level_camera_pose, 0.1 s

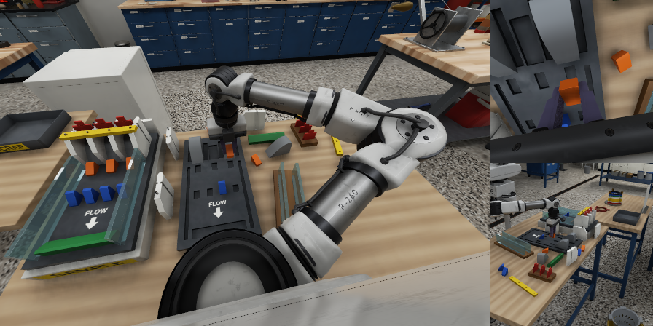R -53 410 386, 0 100 0, 98 0 19, 23. Base. Head -10 52. Camera 509, 0 78 62, 100 0 0
R487603346500600500598500519023 B500500500 E500500

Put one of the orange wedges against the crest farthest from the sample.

R486611346499600501598501518000
